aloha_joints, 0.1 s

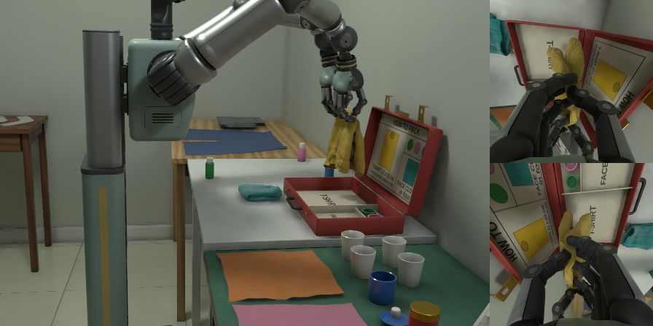R joints 131 17 -122 90 -58 30 -11, 619 -63 1074, 22 13 -97, -98 7 -21, 3, tips 0 -8 144, 23 2 144, 0 13 147, -23 3 146. L joints 126 15 -116 85 -64 28 -20, 623 39 1073, 20 -15 -97, 98 -3 21, 1, tips 0 3 143, 23 0 144, 0 -16 146, -23 -1 145. Torso joints 679. Base. Camera -29 -1598 1312, 20 95 -24, 98 -20 3
[2.207, 0.267, -2.019, 1.482, -1.118, 0.488, -0.344, 0.01, 0.000, 0.003, 0.143, 0.023, 0.000, 0.144, 0.000, -0.016, 0.146, -0.023, -0.001, 0.145, 2.293, 0.289, -2.137, 1.562, -1.018, 0.517, -0.196, 0.02, 0.000, -0.008, 0.144, 0.023, 0.002, 0.144, 0.000, 0.013, 0.147, -0.023, 0.003, 0.146, 0.679, 0.000, 0.000, 0.000]

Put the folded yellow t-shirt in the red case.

[2.189, 0.276, -2.024, 1.493, -1.068, 0.380, -0.338, 0.00, 0.000, -0.008, 0.137, 0.023, 0.000, 0.143, 0.000, -0.007, 0.143, -0.023, 0.004, 0.143, 2.278, 0.295, -2.146, 1.574, -0.982, 0.401, -0.188, 0.00, 0.000, 0.005, 0.137, 0.023, 0.001, 0.143, 0.000, 0.003, 0.143, -0.023, -0.003, 0.143, 0.679, 0.000, 0.000, 0.000]
